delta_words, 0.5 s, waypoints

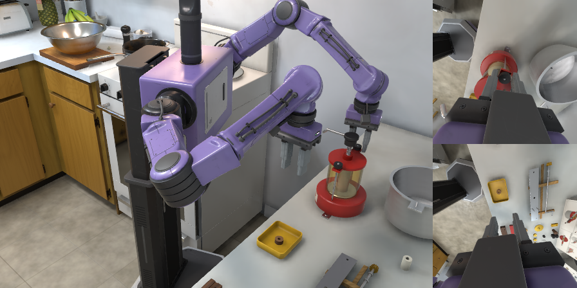R 188 561 841, 0 100 0, 75 0 -66, 34. L 432 658 1099, 0 100 0, 88 0 -47, 32. Base. Camera 1662, 0 51 86, 100 0 0

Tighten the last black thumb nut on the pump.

R right 0 L right 0 ccw 32 B500500500
